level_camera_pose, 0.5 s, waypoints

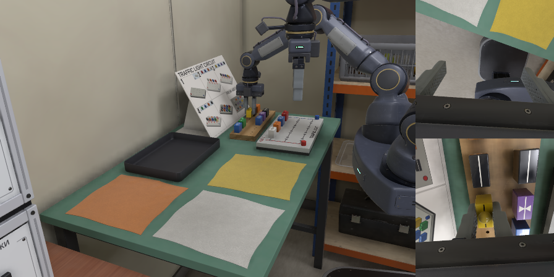R 163 493 1554, 0 100 0, 92 0 -39, 21. L 206 228 879, 0 100 0, 20 0 98, 110. Base. Camera 550, -2 37 93, 100 4 0
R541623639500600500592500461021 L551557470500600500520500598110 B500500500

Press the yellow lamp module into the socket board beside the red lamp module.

R545607637499600500592501461000 L551557470500600500521500598110
